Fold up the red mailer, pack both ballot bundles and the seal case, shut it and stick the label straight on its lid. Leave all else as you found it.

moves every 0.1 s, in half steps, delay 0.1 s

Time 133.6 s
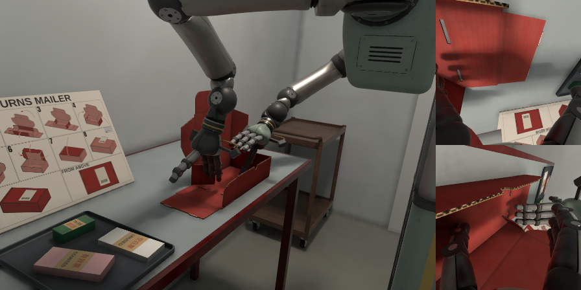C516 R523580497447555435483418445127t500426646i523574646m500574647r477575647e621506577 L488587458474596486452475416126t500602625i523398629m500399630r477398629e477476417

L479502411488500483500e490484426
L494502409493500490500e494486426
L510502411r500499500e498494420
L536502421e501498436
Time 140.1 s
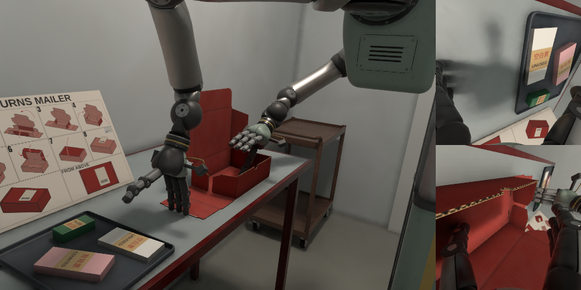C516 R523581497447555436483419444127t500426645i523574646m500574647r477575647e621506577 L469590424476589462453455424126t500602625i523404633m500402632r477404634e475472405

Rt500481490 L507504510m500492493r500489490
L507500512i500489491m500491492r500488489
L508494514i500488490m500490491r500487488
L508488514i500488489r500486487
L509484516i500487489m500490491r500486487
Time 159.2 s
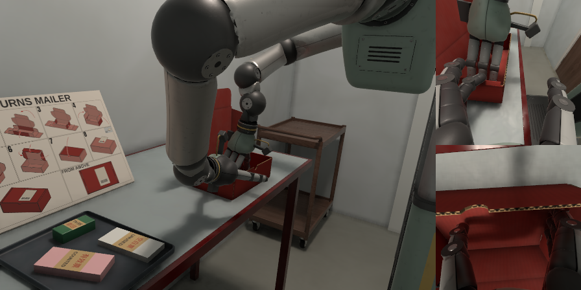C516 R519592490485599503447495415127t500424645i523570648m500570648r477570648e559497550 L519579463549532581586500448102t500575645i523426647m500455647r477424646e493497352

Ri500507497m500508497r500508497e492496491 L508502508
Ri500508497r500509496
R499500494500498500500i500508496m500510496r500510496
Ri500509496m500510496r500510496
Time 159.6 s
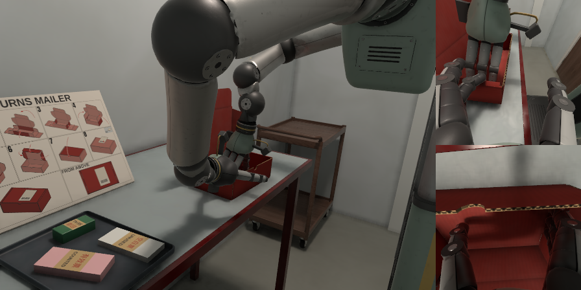C516 R518592489485599503447495416127t500424645i523570648m500570648r477569648e558496549 L519579463549532582586500449102t500575645i523426647m500455647r477423646e493497352

Rm500510495r500511496
Ri500509497m500510495r500511496
R501498491m500510495r500511495
R501498491m500510496r500511495
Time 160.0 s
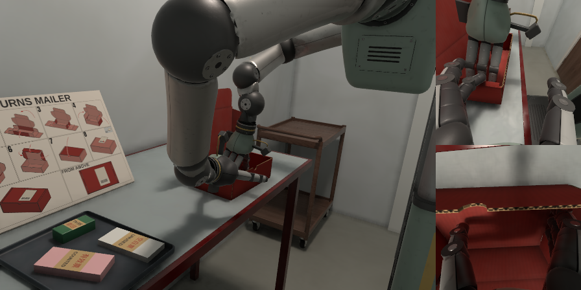C516 R518592489486599504447496415127t500424645i523573647m500572647r477572647e557496549 L518579463548532582586501449102t500575645i523426647m500455647r477422645e493497352

Rr500511495
R498496490 L510500509500506500500
R496494486i500506497 L511500510498506501500
R496494485 L511500510498506501500
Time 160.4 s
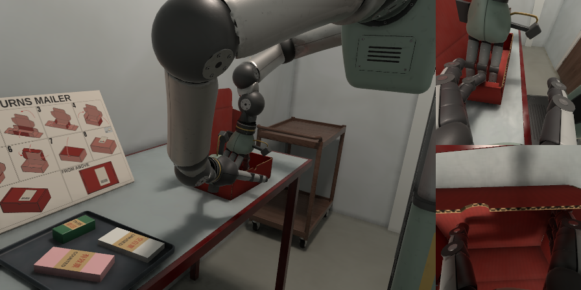C516 R518592489486599504447496416127t500424645i523575647m500574647r477573647e557496549 L519579463548532582586501449102t500575645i523426647m500455647r477421645e493497351

R496494485r500511495 L511500510496506502500
R496496485 L511500510496508502500
R496496485r500512495 L512502512498508501500
hold
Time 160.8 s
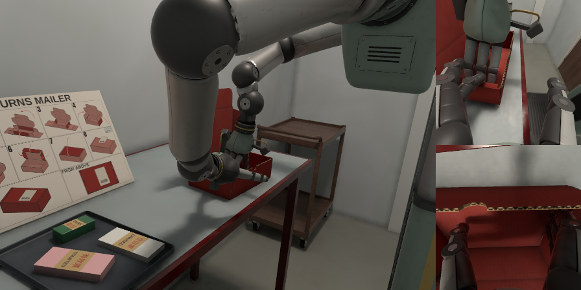C516 R518592489486599505446497416127t500424645i523574647m500573647r477572647e556495548 L519579463546536581586501450102t500575645i523426647m500455647r477420644e493496351

R496496486r500514494 L511500510499508498500
Rm500511495
Rr500515493
hold
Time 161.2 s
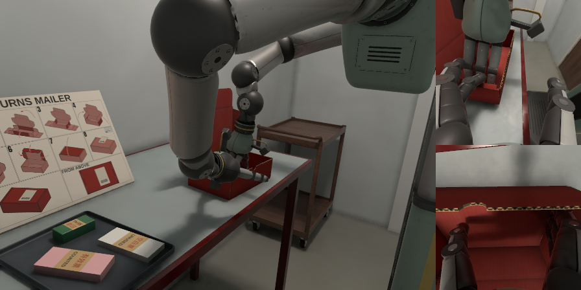C516 R518592489486599505446497416127t500424645i523574647m500573647r477571648e556496548 L519579463546538580587501450102t500575645i523426647m500455647r477419644e493496351

Rr500516492 L509506511
R500496489m500512495 L508512509
R500498489r500517492 L510514509
R501500491 L510518509
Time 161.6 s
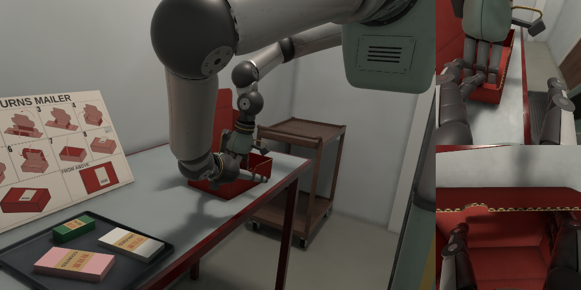C516 R518592489486599505446497416127t500424645i523575646m500574647r477572647e556495548 L519580463546538580587502450102t500575645i523426647m500455647r477418643e493496351

R498502490r500516492 L512518508
R498502490i500503498m500510495 L511520506m500501499
R498504490i500502499m500509495 L509524507
R498504490i500501499 L509526507
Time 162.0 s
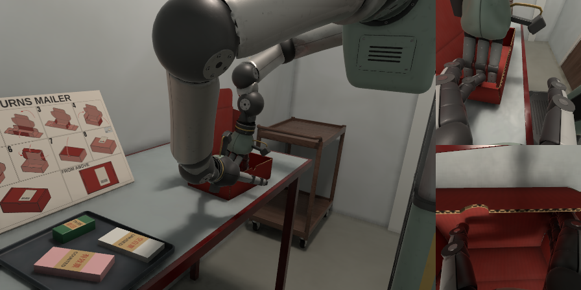C516 R518592489486599504446496416127t500424645i523578645m500576646r477575646e557496548 L519582464545537581587504450102t500575645i523426647m500455646r477417642e493497352

Ri500499501m500507496 L509526507
Ri500497501 Lm500502501
Ri500496502
Rm500506497r500513493
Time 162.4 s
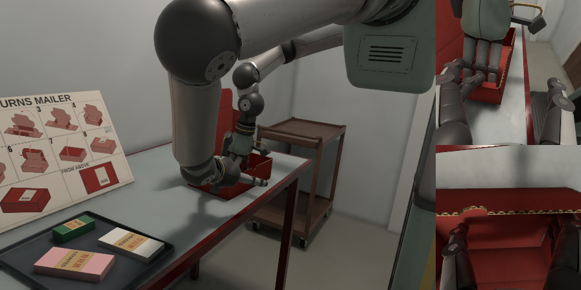C516 R518593488485599504446495416127t500424645i523576645m500576645r477575646e557496548 L519582464544537582587506451102t500575645i523426647m500455646r477416642e493498352

Rm500505497
hold
Rm500505498r500513494 L509524505
R499502492m500504498 L509526505
R499504492m500504499 L509530505
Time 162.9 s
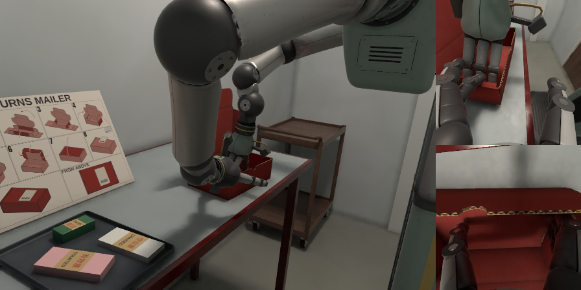C516 R518593488485599504446495416127t500424645i523574647m500576645r477575646e557496548 L519582464544537582587506451102t500575645i523426647m500456647r477416642e493498352

R499506492 L508534503
R499508494m500503499 L506538504
L506538504
Rr500513494 L507536501
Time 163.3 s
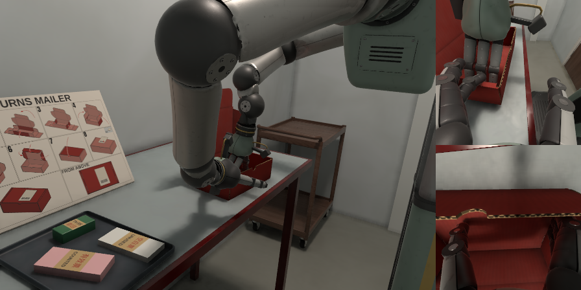C516 R518594488485599504446495416127t500424645i523574647m500576646r477575646e557497548 L519583464544536582587507451102t500575645i523426647m500456647r477415642e493499352

Rm500502499 L507536501
Rm500502500
Rm500501500 L507534501
hold
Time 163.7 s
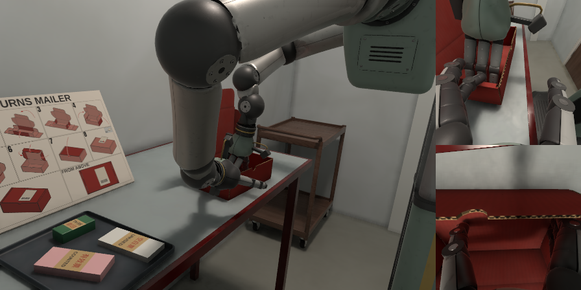C516 R518594488485599504446495416127t500424645i523574647m500576646r477574647e557497548 L519583464544536582587508451102t500575645i523426647m500456647r477415641e493499352

hold
R507498506m500500499 L503528497
R515496520499500498500r500513493 L501522491
R512496538503506497500m500499500 L497512488
R507498547505512496500m500499501r500500499e504478515 L496500485m500499500
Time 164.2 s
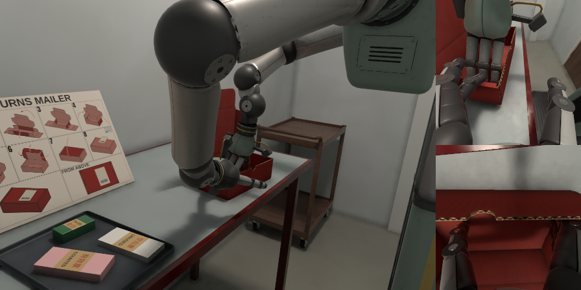C516 R519593490486599504446495416127t500424645i523574647m500575646r477582643e558497550 L519583464545536582586507450102t500575645i523426647m500456647r477415642e493499352

R503500542506514498500r500491504e497474508 L495486483m500499499
R500504530506512498500r500490505e495480504 L490472482m500498498
R504516514r500492504e497496497 L474464474496508500500m500496498
R502526504m500499500e499510494 L455468467493510509500m500499500
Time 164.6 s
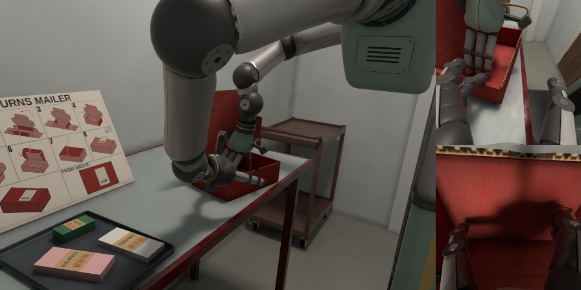C516 R520594499489599508439500421127t500424645i523574647m500575646r477578644e559493552 L517579460548537579585502448102t500575645i523426647m500456646r477425647e493495350

R503524501e500510496 L441482469490514517500
R503502501 L505502502500500500500m500501501
hold
Ri500497501
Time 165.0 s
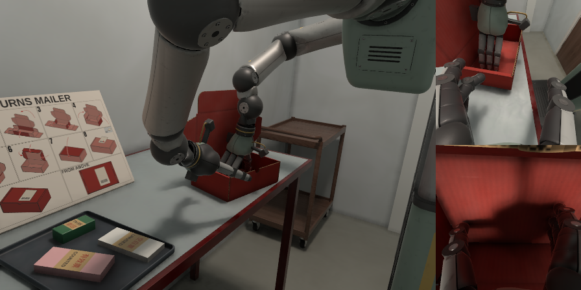C516 R520596499489599508438499421127t500424645i523576646m500574647r477574646e559493553 L510575456550542576582504443103t500576645i523426647m500455646r477427648e493489348

R502500499i500497501 L500500500m500501500
Ri500497501
hold
R502508504i500498501 L501502497
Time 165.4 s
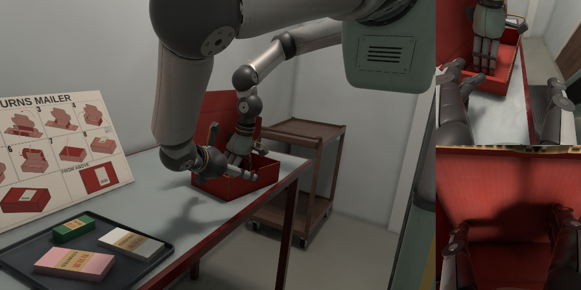C516 R520595499489599508438500421127t500424645i523574646m500574647r477574646e558493552 L512576457550541577583503445102t500576645i523426647m500455646r477428648e493490348

R502514506 L497498493500502500500
R502514506 L474498485495508509500
Ri500496502 L444500481489516520500
L427500477486520528500
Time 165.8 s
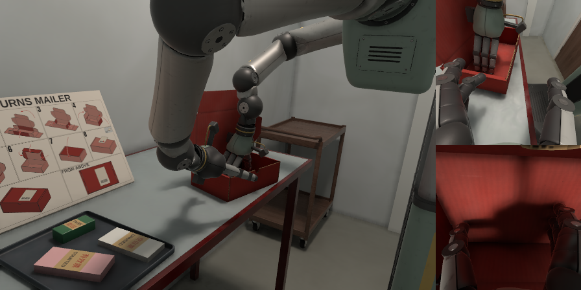C516 R520596499488599507439499421127t500424645i523577645m500574647r477574646e560493553 L510575455551543575582504443102t500575645i523426647m500456646r477428648e493489348

R501510502i500494503 L427502477486522528500
Ri500493503 L429500481487522530500
L432496488487520530500e473468533
Ri500493503 L438492498484520529500
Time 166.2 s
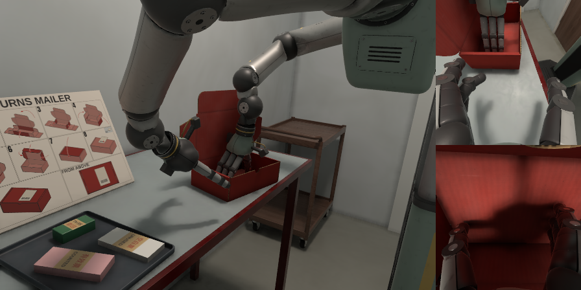C516 R520596499488599507439498421127t500424645i523576646m500574647r477574646e560493553 L494575450550560562570514430102t500575645i523426647m500456646r477428648e489483352

Ri500492503 L444488511484522529500
L450486519484522529500
L449482522484520529500
Ri500491503 L450482521485520530500
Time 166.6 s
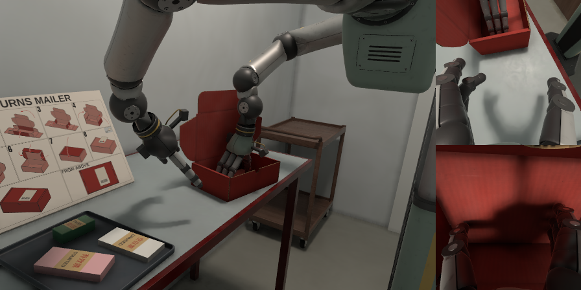C516 R520596499488599506439498421127t500424645i523576646m500574647r477574646e560493553 L480573451544576547554519418102t500575645i523426647m500456646r477428648e482477361

L450484521487522530500
L458486524486522528500
Ri500490503 L468488527484520529500e480464561
Rt500501501i500490504 L487490532485520530500
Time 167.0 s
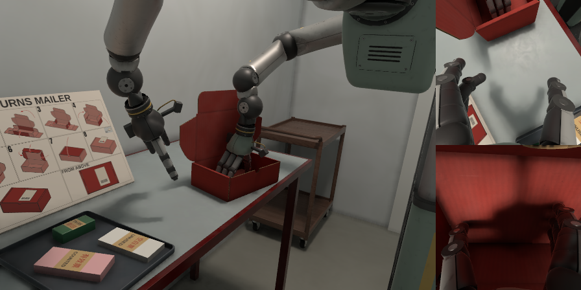C516 R520596499488599506439498421127t500424645i523576646m500574647r477574646e560493553 L469569456533589533536520409102t500575645i523426647m500456646r477428648e478470373

L504492535487520530500
L512496534489518524500
Rt500502500i500489504 L512496528491514519500
L518498507494508511500
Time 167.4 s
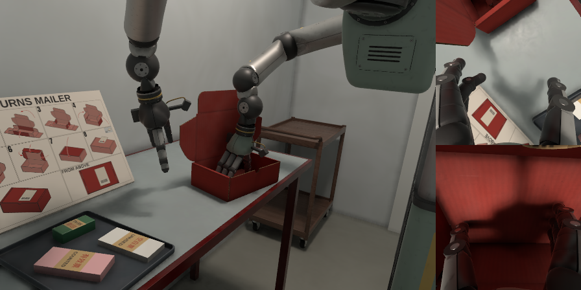C516 R520596499488599506439498421127t500424645i523576646m500574647r477574646e560493553 L468568462517597520518517403102t500575645i523426647m500456646r477428648e475464384

L532498484
Ri500488504 L545498472
L555496472e506494469
L565498485
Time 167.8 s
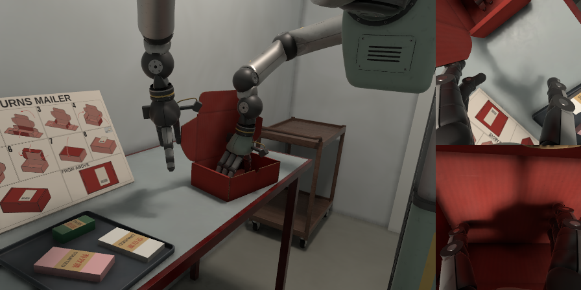C516 R520596499488599506439498421127t500425645i523575646m500574647r477574646e560493553 L474567460513598517514515402102t500575645i523426647m500456646r477428648e476463383

Ri500488504 L570498500
L567498519
L563500534
Rt500500501 L549502544
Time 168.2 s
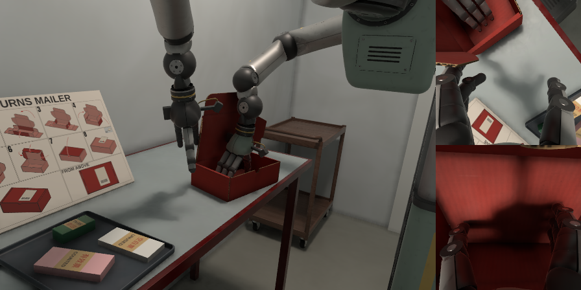C516 R520596499488599506439498421127t500425645i523575646m500574647r477574646e560493554 L487566460513598517515515402102t500575645i523428647m500456646r477428648e476463381

L535502546
L513502520
L488502481e503490486
Ri500488505 L460502458e506492458
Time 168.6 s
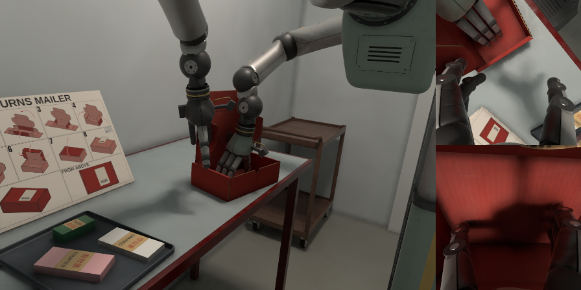C516 R520596499488599506439497421127t500425645i523574646m500574647r477574646e560493553 L494566467513598517514515402102t500575645i523428647m500456646r477428648e475464389

L438502453e508494453
L433500446
Rt500500499i500488504 L441494443
L460494443
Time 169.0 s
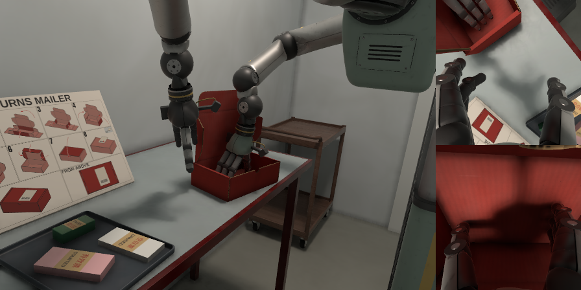C516 R520596499488599506439498421127t500425646i523574647m500574647r477574646e560493553 L483566457513598517514515402102t500575645i523426647m500456646r477428648e476462379

L481490450
L495494469
Ri500488503
L502502499
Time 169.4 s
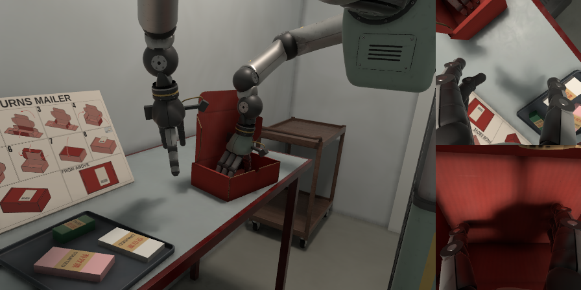C516 R520596499488599506439497421127t500425645i523574647m500574647r477574646e560493554 L477564447513598517514515402102t500575645i523426647m500456646r477428648e479462369

hold
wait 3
L502500499
hold
Rt500500501
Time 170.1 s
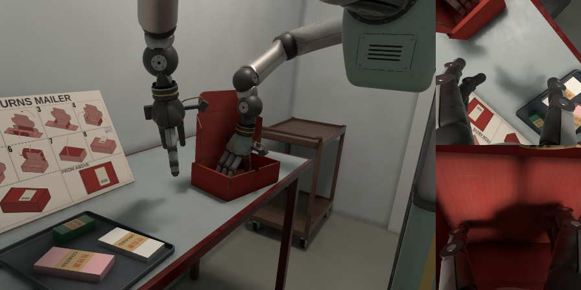C516 R520596499488599506439497421127t500425645i523574646m500574647r477574646e560493553 L477564446513598517514515402102t500575645i523426647m500456646r477428648e479462369

hold
hold
R504514505503502501500i500488504 L491498478t500498500i500502500m500503500r500501499
R504518505501502502500 L478498455t500494500i500506500r500504499
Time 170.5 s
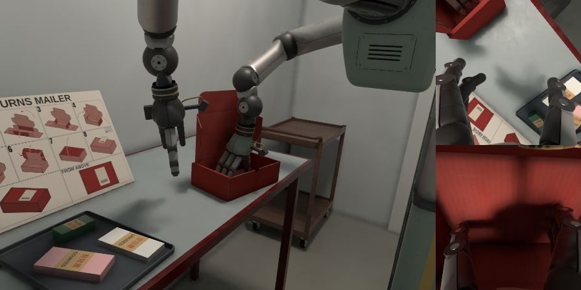C516 R520596499488599506439497421127t500424645i523574646m500574647r477574646e560493553 L477564446513598517514515402102t500575645i523426647m500456646r477428648e479462368

R503518507503498501500 L468498431499500503500t500491500i500509500r500507499
R501518508503496501500i500489504 L461500419497502503500t500490499i500510499r500509499e525494448
R498518512502492499500i500490504 L457506416496506506500t500489499i500510499r500510499
R493518514502488499500 L456510417494510507500t500489499i500510499r500510499
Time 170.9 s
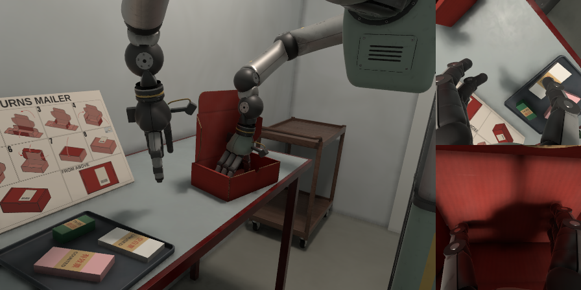C516 R519596499486599505440496420127t500423645i523573647m500574647r477574646e561493554 L469563430512598516512514402089t500565645i523438647m500458646r477437647e484461358

R490518517503484501500t500503501i500490504 L456514417493510509500t500490500i500510500r500510500
R488516518503482501500 L456516417491510510500t500491500i500510500r500510500
R487516516503484501500t500505501 L457518416491512510500t500491500i500511500r500511500
R488516514503486501500 L457516416491512510500t500491500i500506500r500511500
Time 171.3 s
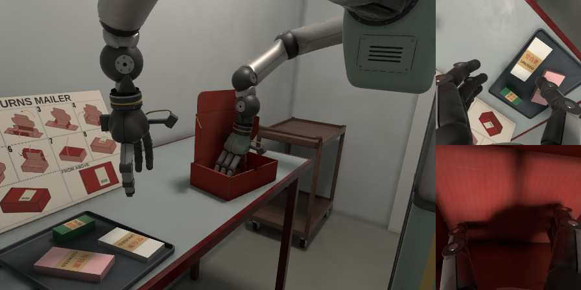C516 R517596501487599503448496414127t500422644i523575647m500574647r477574646e561492555 L459566411506599510504510401078t500554645i523450646m500458646r477450646e489463349

R492516512503490501500t500506502i500488504 L457516416492512512500t500491499i500506500r500505500
R496516511503492501500t500506503 L456516417492512512500t500501500i500502500m500502500r500501500
Rt500507503i500487504 L456516417492510512500t500494500i500507500m500506500r500505500
Rt500508503 L460516422493510509500t500501500i500503500m500501500r500502500e519518474
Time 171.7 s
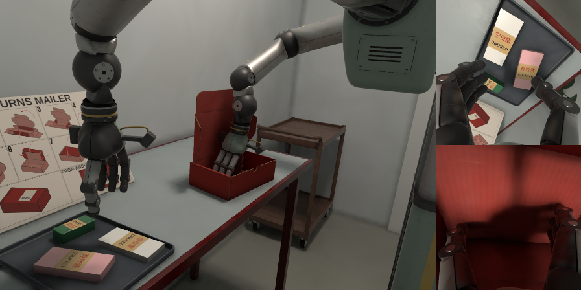C516 R515596503486599503454496411127t500421643i523575646m500574647r477574646e561491556 L449570393499600505494505400071t500548645i523456646m500459646r477457646e494465342

Rt500508504 L468512435493510509500t500496500m500499500
Rt500508504i500486504 L477510451494506507500t500496500i500502500m500499500r500502500
Rt500509504i500485504 L486504478t500488499i500506500m500504500r500506500
Lt500498500i500499500m500499500r500499500
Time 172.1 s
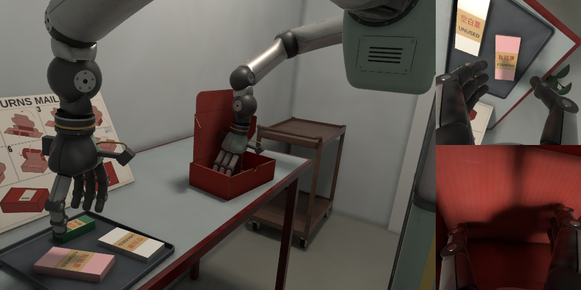C516 R515596503486599503454496411127t500422644i523576646m500574647r477574646e561492556 L442572380494600501488501401066t500544645i523460646m500460646r477460646e498468338

Rt500510504i500485505 L501500502r500498500
Ri500484505
Rt500510504
Rt500511504i500483506
L502502504
hold
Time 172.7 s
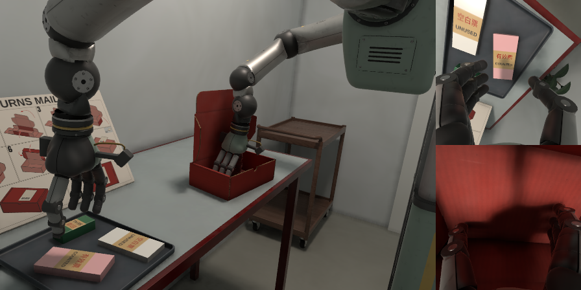C516 R515597503487599503454497411127t500423644i523576645m500574647r477574646e561492556 L442572379494600501488500401065t500542645i523459646m500460646r477460646e498468337

Rt500511504i500482506
Ri500481506 L501500502
hold
Rt500512505i500480506
R503502503t500508501i500490502m500496500r500496500 L500510504500502500500
R507478497t500509501i500490501m500493500r500492500 L499524507
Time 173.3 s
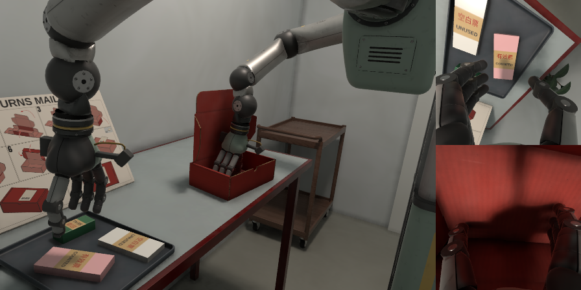C516 R515596503487599504454497411127t500424645i523575646m500573647r477574646e561491556 L442572380494600501488500401065t500542645i523459646m500460646r477460646e498468338

R515448489t500509499i500491500m500491500r500490500 L499538509
R525416478t500508499i500493499m500490500r500490500e496452511 L500550511501502502500
R538410477t500508499i500492499m500490500r500490500e491430508 L501556508e484520518
R546412485t500507500i500491500m500489500r500490500e493418509 L501560506
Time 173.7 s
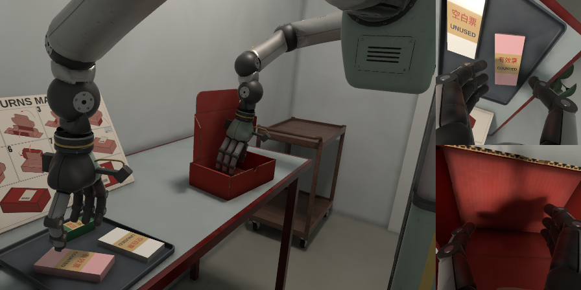C516 R519583500486599503454496411108t500436645i523561647m500561647r477561647e561486558 L441581382494600501486501401065t500542645i523459646m500460646r477460646e495469341

R558430508498502496500t500507500i500490500m500489500r500489500e508412518 L502560506
R571460539497504493500t500507500i500489500m500489500r500489500e534432540 L502550504
R581482561499506492500t500507500i500489500m500489500r500489500 L503540501
R582492569499506492500t500507500i500489500m500489500r500489500 L501528502
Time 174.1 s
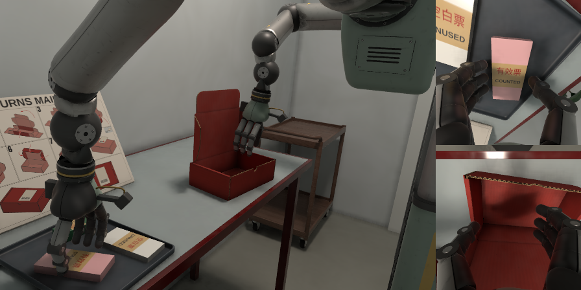C516 R532570505488599503453497412087t500444645i523549647m500548647r477548647e564469562 L441593382494600501486501401065t500542645i523459646m500460646r477460646e492474345

R562498554499504494500t500508500i500489500m500488500r500488500 L503520501
R531502526t500509500i500488500m500488500r500488500
R509502505t500510500i500489500m500490500r500490500
Rt500510500i500495500m500495500r500495500
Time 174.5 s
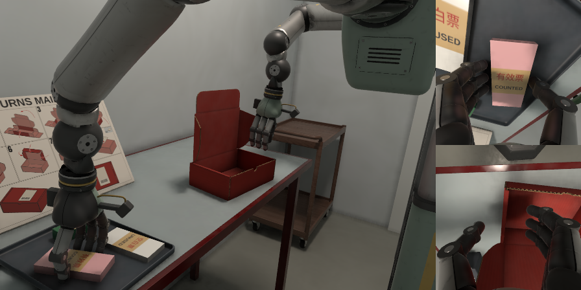C516 R543570514491600503451498413064t500452645i523535647m500534647r477534647e576467572 L441596383493600502486501401065t500542645i523459646m500460646r477460646e491476347

Rt500510500i500496500m500497500r500496500 Li500501501
Rt500510500r500498500 L502502499498502501500i500501501
Rt500501500i500499500r500499500
R501502502t500505498i500496499m500496499r500496499
